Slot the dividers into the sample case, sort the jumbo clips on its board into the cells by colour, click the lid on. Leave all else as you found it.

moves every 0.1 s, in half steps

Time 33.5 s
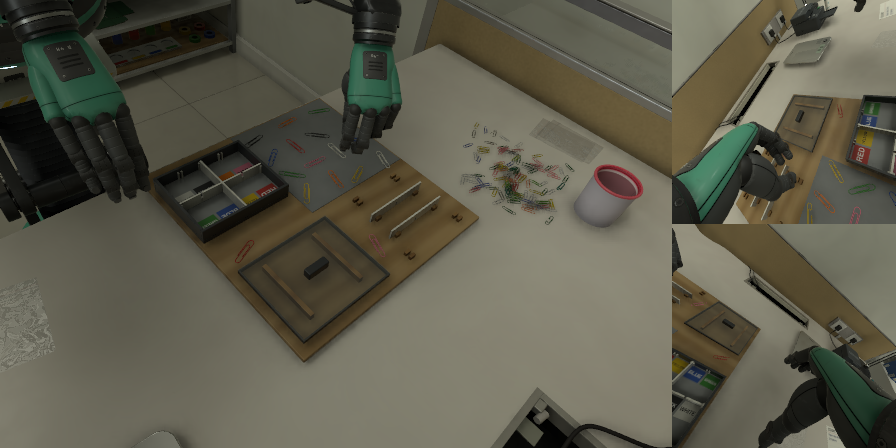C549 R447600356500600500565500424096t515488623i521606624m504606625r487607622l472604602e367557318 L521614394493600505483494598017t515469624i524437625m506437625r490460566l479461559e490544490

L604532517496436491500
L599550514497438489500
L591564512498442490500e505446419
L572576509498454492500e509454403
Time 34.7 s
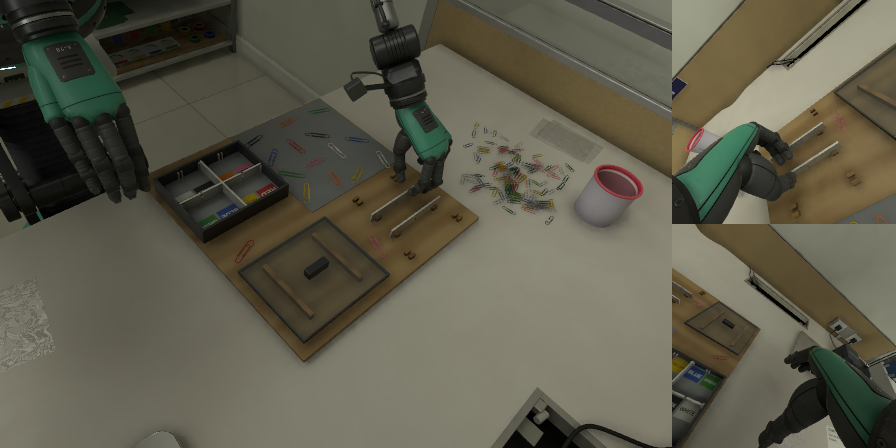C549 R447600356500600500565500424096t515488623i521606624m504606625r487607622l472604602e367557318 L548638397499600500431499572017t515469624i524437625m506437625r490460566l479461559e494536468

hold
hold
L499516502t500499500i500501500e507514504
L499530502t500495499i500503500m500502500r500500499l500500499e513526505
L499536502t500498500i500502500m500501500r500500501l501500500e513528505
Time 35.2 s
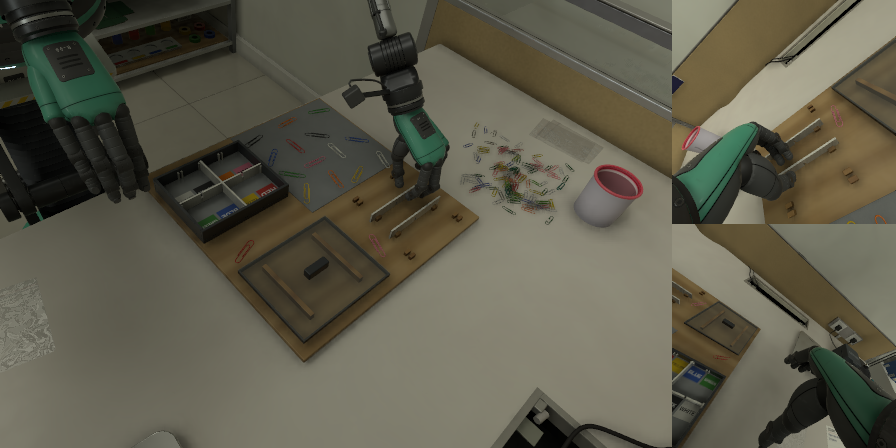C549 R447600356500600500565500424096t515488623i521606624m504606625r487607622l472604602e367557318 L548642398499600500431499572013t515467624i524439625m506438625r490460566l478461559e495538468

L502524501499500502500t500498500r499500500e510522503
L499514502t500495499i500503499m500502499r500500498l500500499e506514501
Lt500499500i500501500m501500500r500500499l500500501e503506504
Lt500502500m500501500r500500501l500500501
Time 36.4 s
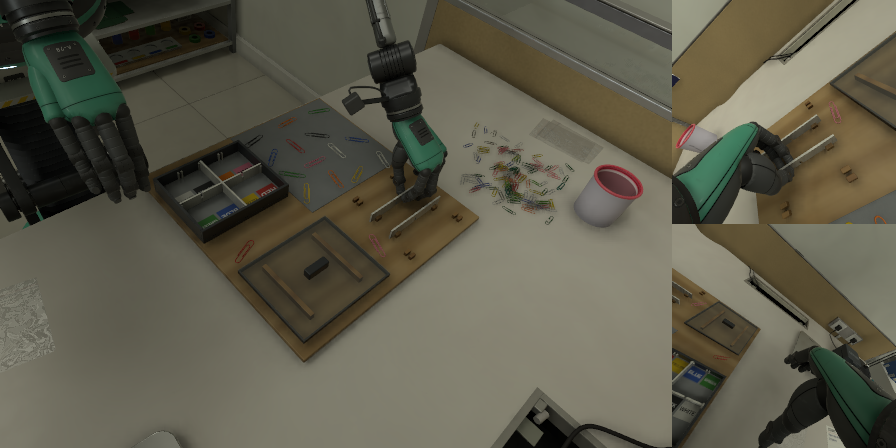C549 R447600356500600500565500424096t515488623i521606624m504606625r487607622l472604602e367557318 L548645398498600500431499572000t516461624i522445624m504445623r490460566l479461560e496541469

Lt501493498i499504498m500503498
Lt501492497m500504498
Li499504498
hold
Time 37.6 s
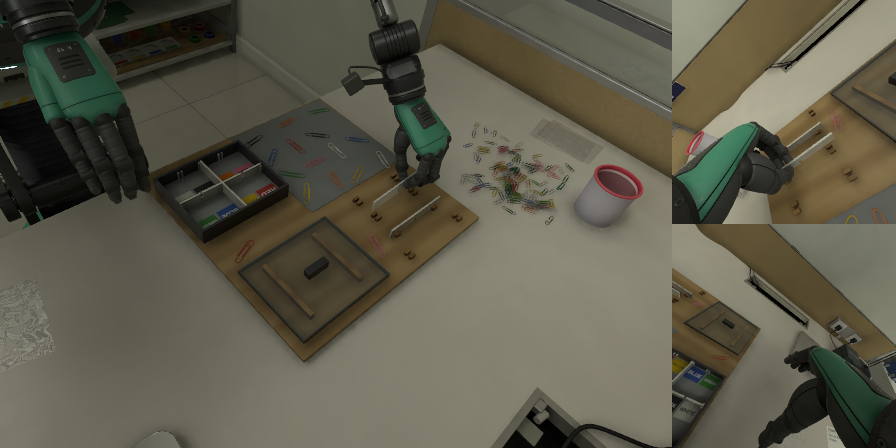C549 R447600356500600500565500424096t515488623i521606624m504606625r487607622l472604602e367557318 L546635398499600500434499575000t515460624i521446624m504446622r490460566l479461560e494539474

L433414498503544499500
L412428496504560497500
L401446495503568495500
L395462494503572495500e487550559
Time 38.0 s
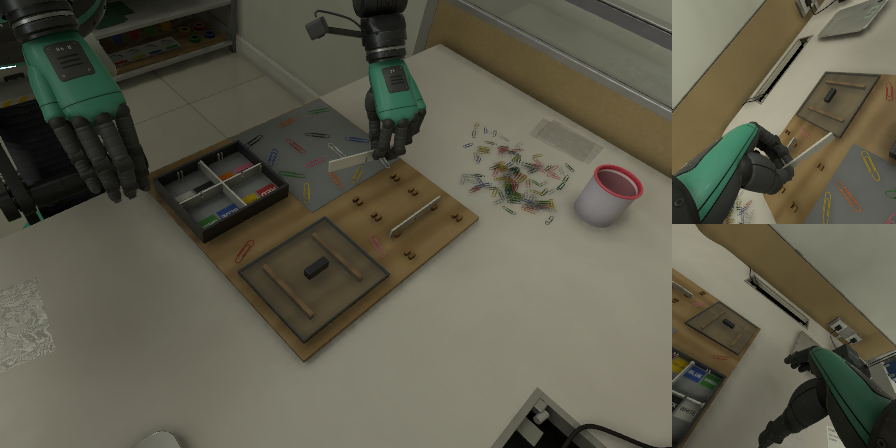C549 R447600357500600500565500424096t515488623i521606624m504606625r487607622l472604602e367557318 L529621397503600501470500595000t516460624i521446624m504446622r490460566l479461560e490545492

L393474493502574496500
L392484495502574496500
L392492495502574496500
L394502496501574494500e505546512
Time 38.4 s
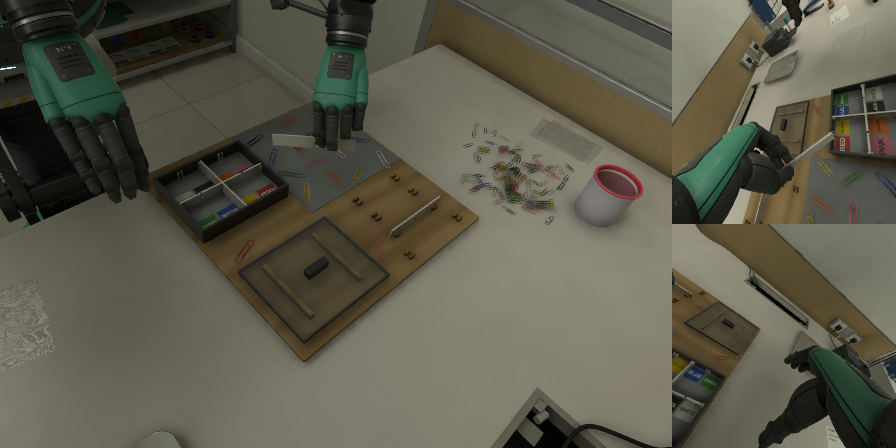C549 R447600356500600500565500424096t515488623i521606624m504606625r487607622l472604602e367557318 L507618396508600499520499598000t516460624i521446624m504446622r490460566l479461560e489555499

L394512496498576495500e509540500
L395524497498574495500e511522492
L400536497499570497500
L415548498499560497500
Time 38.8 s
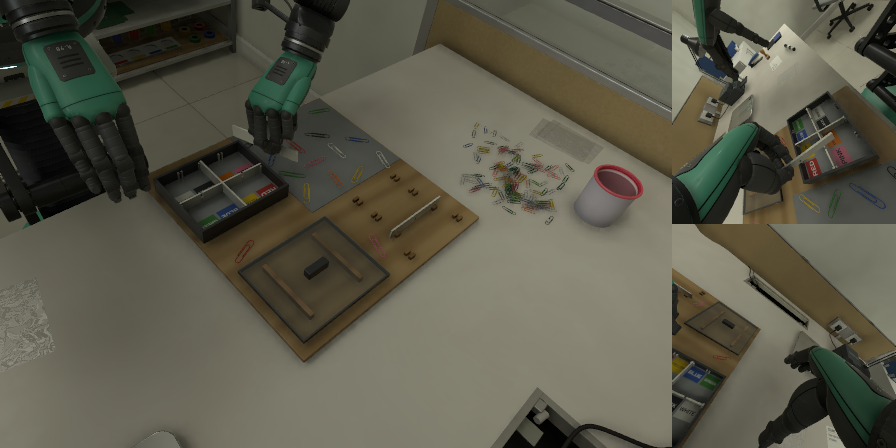C549 R447600356500600500565500424096t515488623i521606624m504606625r487607622l472604602e367557318 L487622395510599493564499576000t516460624i521446624m504446622r490460566l479461560e491559497

L434556497498546499500
L461550497498526499500
L482536500498512499500
L495520502
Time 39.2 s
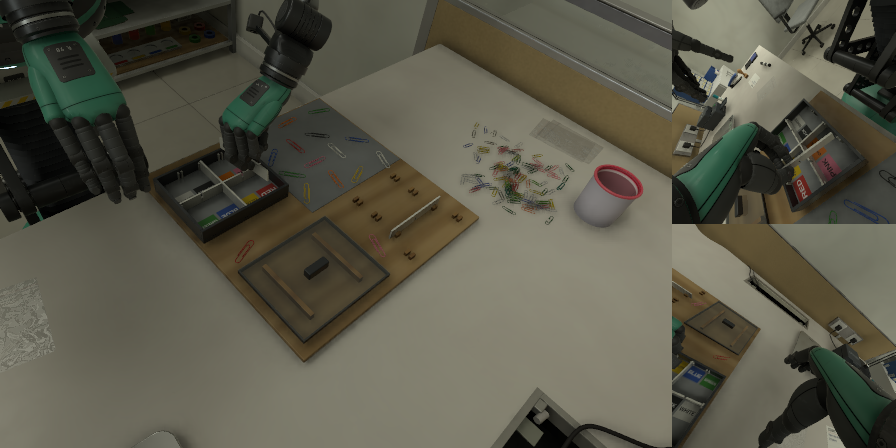C549 R447600356500600500565500424096t515488623i521606624m504606625r487607622l472604602e367557318 L480631395510599490577499564000t516460624i521446624m504446622r490460566l479461560e494556492

L499508502
hold
hold
L497510501504498497500
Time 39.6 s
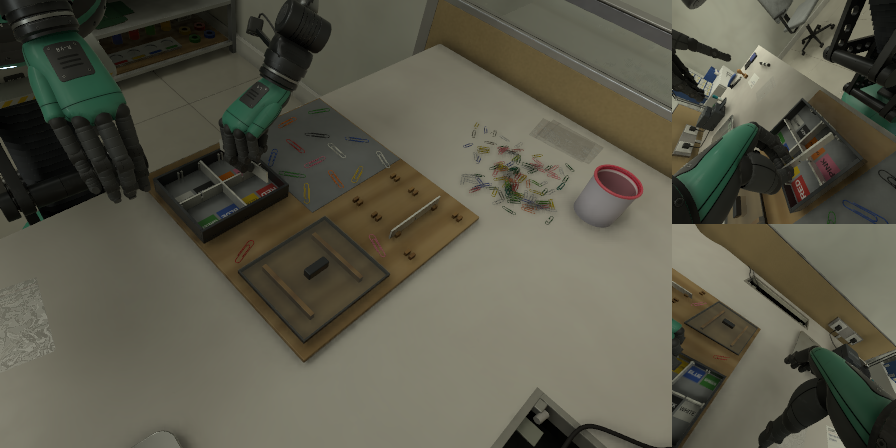C549 R447600356500600500565500424096t515488623i521606624m504606625r487607622l472604602e367557318 L480632395510599490576499564000t516460624i521446624m504446622r490460566l479461560e494556491

L496520503507498495500
L496522503
L498516499
L499508497
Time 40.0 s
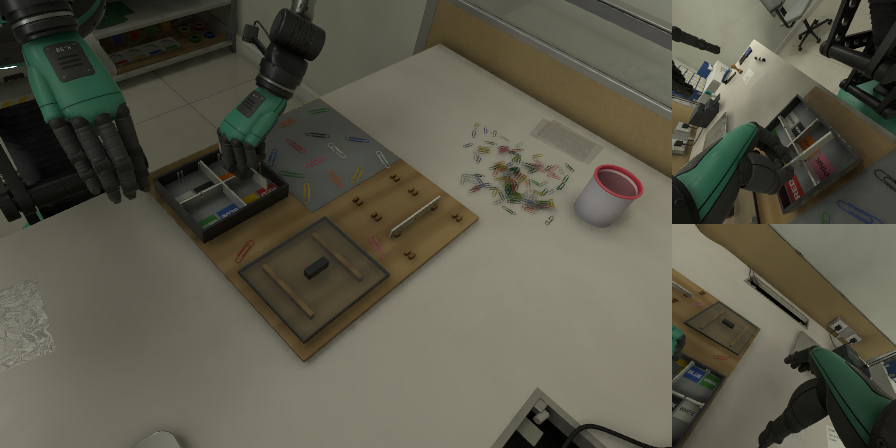C549 R447600356500600500565500424096t515488623i521606624m504606625r487607622l472604602e367557318 L480636395512599494576495565000t515460624i521446624m504446622r490460566l479461560e495554488

L498504499
L496502498
L496502498
L496504498
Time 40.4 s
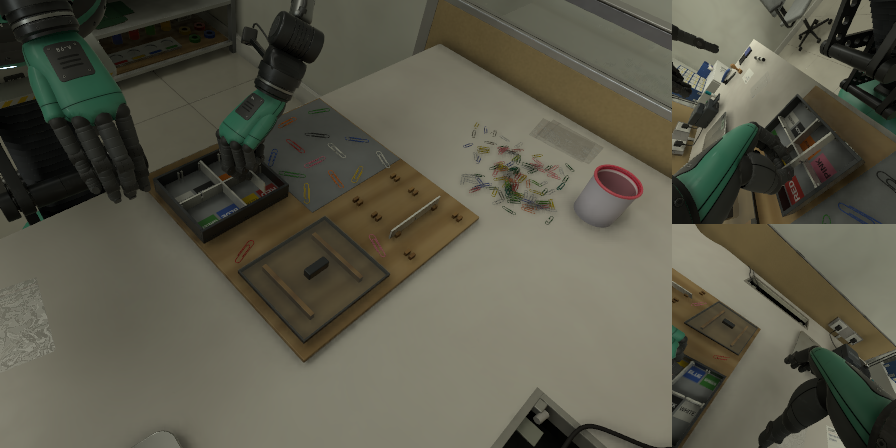C549 R447600356500600500565500424096t515488623i521606624m504606625r487607622l472604602e367557318 L479636395512599493576495565000t515460624i521446624m504446622r490460566l479461560e495553487

hold
hold
L501500503
hold
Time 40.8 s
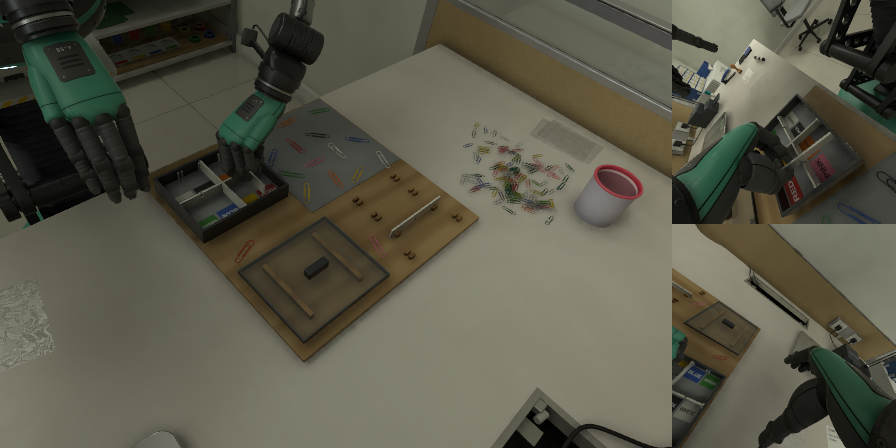C549 R447600356500600500565500424096t515488623i521606624m504606625r487607622l472604602e367557318 L479637395512599493576495565000t515460624i521446624m504446622r490460566l479461560e495553487

hold
L499500502
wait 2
L500490504493496492500
L501482507486494488500e481518544
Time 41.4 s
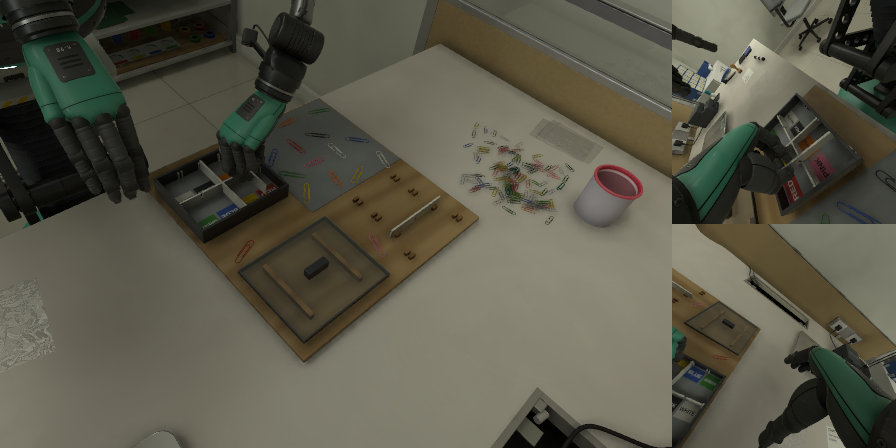C549 R447600356500600500565500424096t515488623i521606624m504606625r487607622l472604602e367557318 L480637395514599492575495566000t515460624i521446624m504446622r490460566l479461560e494554489

L496486503488496489500e487514534
L493498496494498494500e497500505
L497504494
L501504498
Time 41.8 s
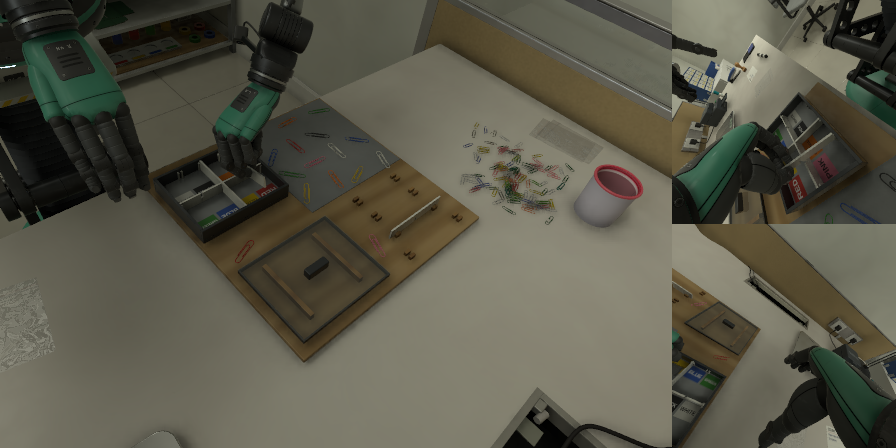C549 R447600357500600500565500424096t515488623i521606624m504606625r487607622l472604602e367557318 L479635395519597487573495568000t515460624i521446624m504446622r490460566l479461560e493555492

L504502502
L503502504
L503502504
L501502503
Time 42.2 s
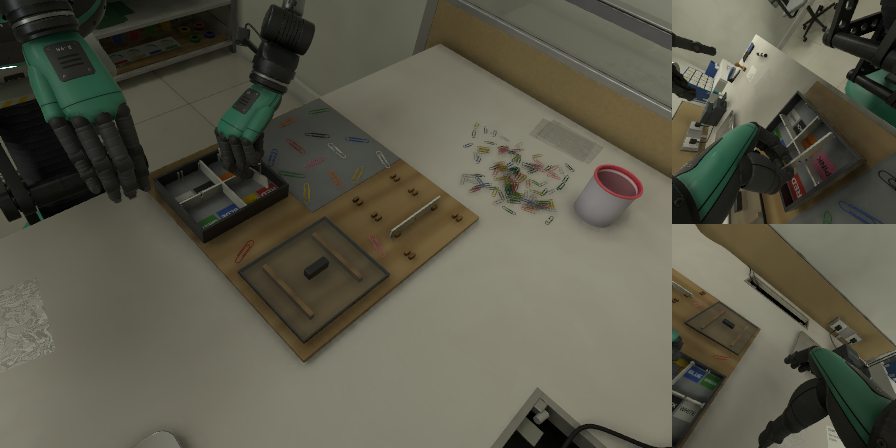C549 R447600357500600500565500424096t515488623i521606624m504606625r487607622l472604602e367557318 L480636395519597487573495568000t515460624i521446624m504446622r490460566l479461560e493556493

L500502500
L496502498
hold
hold
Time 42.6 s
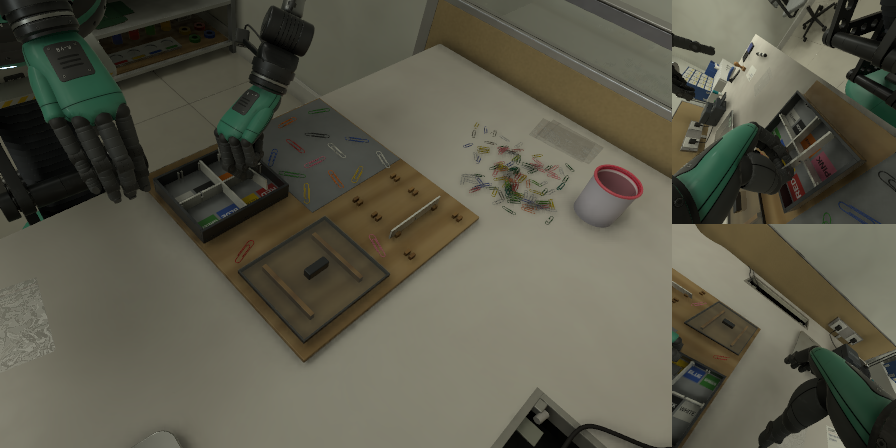C549 R447600356500600500565500424096t515488623i521606624m504606625r487607622l472604602e367557318 L479636395519597487573495568000t515460624i521446624m504446622r490460566l479461560e493556493

hold
hold
hold
L500502500505502507500
L501504498507502513500
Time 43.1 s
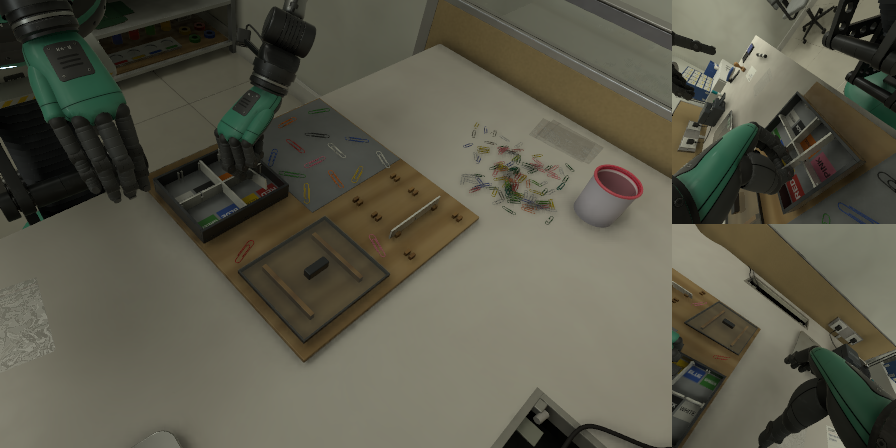C549 R447600356500600500565500424096t515488623i521606624m504606625r487607622l472604602e367557318 L479636395517598488574495567000t515460624i521446624m504446622r490460566l479461560e493556492

L502506496510502512500
L501506498507500508500
L501504498507498508500
L503504499505498507500
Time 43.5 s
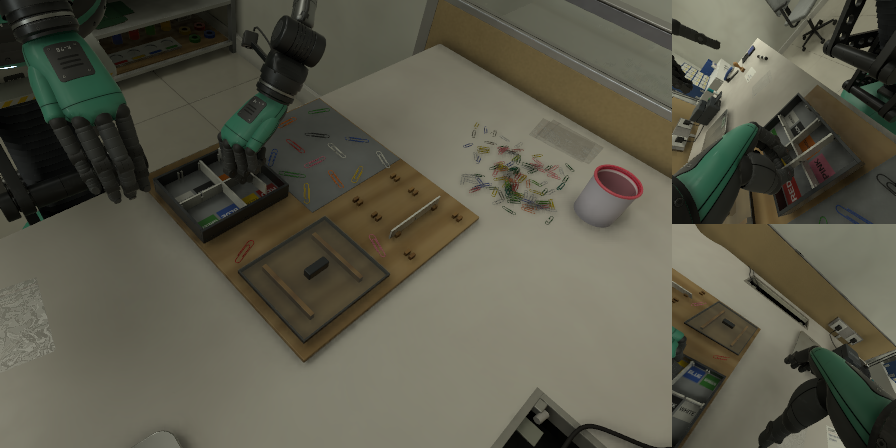C549 R447600356500600500565500424096t515488623i521606624m504606625r487607622l472604602e367557318 L479638395509599494574497567000t515460624i521446624m504446622r490460566l479461560e495554488

L501504498506500506500
L499504497
L499502497503502504500
L499500497
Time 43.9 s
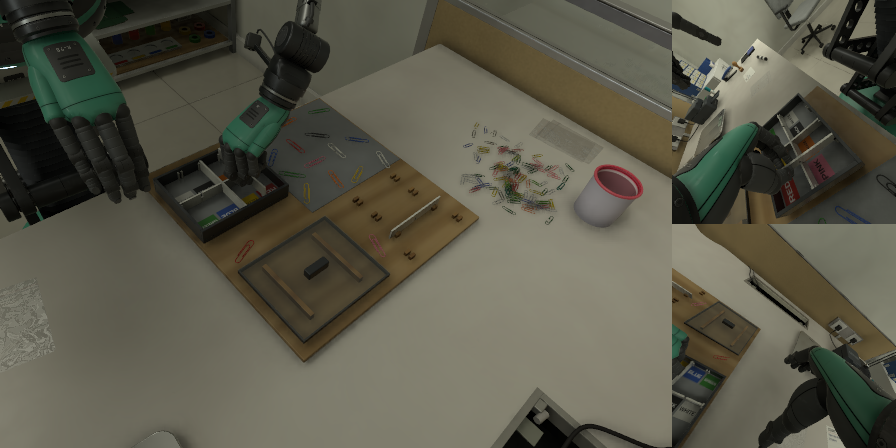C549 R447600356500600500565500424096t515488623i521606624m504606625r487607622l472604602e367557318 L479639394507600497575497566000t515460624i521446624m504446622r490460566l479461560e496553485

L499500497500502500500
L498502499500502500500
hold
L502502501502498501500
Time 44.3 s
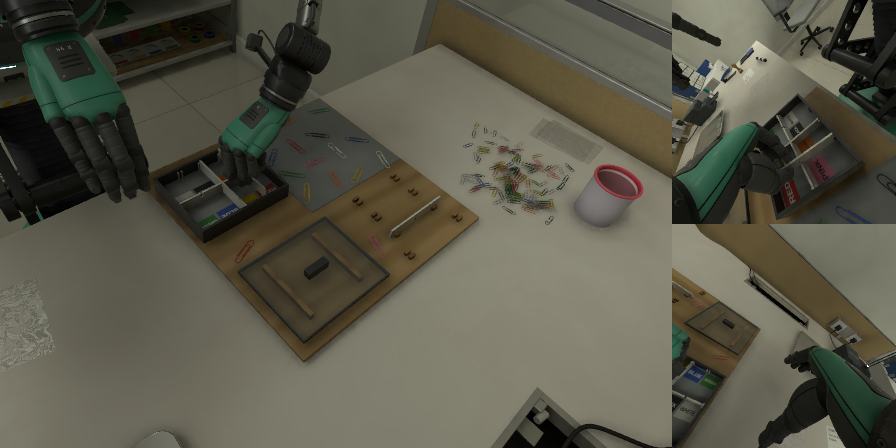C549 R447600357500600500565500424096t515488623i521606624m504606625r487607622l472604602e367557318 L479639394506600497575497566000t515460624i521446624m504446622r490460566l479461560e496553484

hold
L502500501
hold
hold
